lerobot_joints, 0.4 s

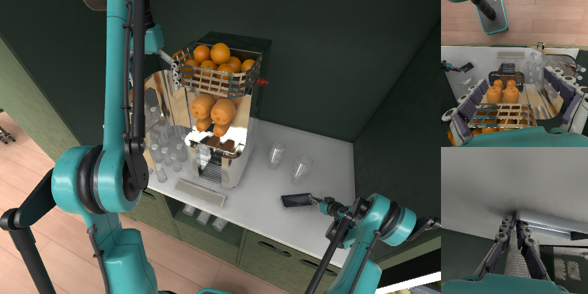R joints 31 77 164 35 62 -56, 662 -405 27, 65 20 -73, -28 96 0, 10. L joints 12 27 52 0 90 -12, 543 287 708, 0 0 -100, 0 100 0, 116. Torso joints 472. Camera 55 12 1013, 68 12 -73, 17 -99 0
{"right_j1.pos": 30.9, "right_j2.pos": 77.4, "right_j3.pos": 163.5, "right_j4.pos": 34.7, "right_j5.pos": 62.5, "right_j6.pos": -56.2, "right_grip.pos": 9, "left_j1.pos": 12.2, "left_j2.pos": 27.0, "left_j3.pos": 52.5, "left_j4.pos": 0.0, "left_j5.pos": 89.9, "left_j6.pos": -12.2, "left_grip.pos": 100, "t1.pos": 472.3}

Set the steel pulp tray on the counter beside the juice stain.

{"right_j1.pos": 31.0, "right_j2.pos": 76.5, "right_j3.pos": 163.5, "right_j4.pos": 34.7, "right_j5.pos": 62.6, "right_j6.pos": -56.3, "right_grip.pos": 22, "left_j1.pos": 12.2, "left_j2.pos": 27.0, "left_j3.pos": 52.5, "left_j4.pos": 0.0, "left_j5.pos": 89.9, "left_j6.pos": -12.2, "left_grip.pos": 100, "t1.pos": 472.3}
